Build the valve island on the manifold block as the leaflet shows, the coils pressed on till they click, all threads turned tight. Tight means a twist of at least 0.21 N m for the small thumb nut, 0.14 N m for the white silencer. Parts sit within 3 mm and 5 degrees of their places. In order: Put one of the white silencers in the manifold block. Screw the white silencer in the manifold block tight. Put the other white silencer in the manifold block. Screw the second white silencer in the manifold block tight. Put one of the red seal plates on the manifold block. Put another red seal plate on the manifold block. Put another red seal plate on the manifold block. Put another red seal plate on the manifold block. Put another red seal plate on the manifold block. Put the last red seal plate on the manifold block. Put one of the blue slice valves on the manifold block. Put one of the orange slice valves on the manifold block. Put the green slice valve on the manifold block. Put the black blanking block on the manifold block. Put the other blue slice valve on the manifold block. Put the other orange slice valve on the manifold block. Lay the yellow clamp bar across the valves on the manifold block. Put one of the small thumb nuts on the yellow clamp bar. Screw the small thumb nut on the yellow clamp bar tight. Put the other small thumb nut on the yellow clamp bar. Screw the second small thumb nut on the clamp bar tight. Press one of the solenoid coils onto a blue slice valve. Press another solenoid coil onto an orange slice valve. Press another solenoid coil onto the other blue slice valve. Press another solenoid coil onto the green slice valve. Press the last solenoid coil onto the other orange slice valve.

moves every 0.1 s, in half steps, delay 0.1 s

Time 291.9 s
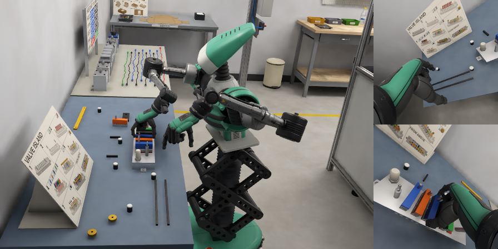C526 R465703635500600500400500491049t514502624i515587622m507545563r490543556l478541551e467649721 L502666554500600500597500526059t515503625i515403625m506456574r490460566l479461559e606646562

R500500500
hold
R500500500
hold
R500498500500500500500
hold
R500500500
hold
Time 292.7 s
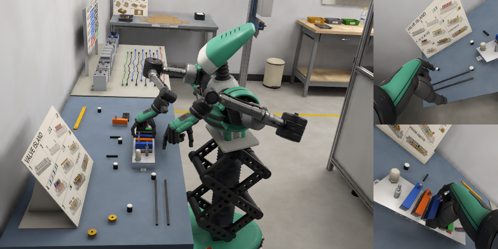C526 R465703635501600500400501490049t514502624i515587622m506545563r490543556l478541551e467649721 L502667554500600500597500526059t515503625i515403625m506456574r490460566l479461559e606646562

Rt501513500i501488499
R500504500t500504500i500497500
R500506500t500499500i500501501
R501504501i500501503
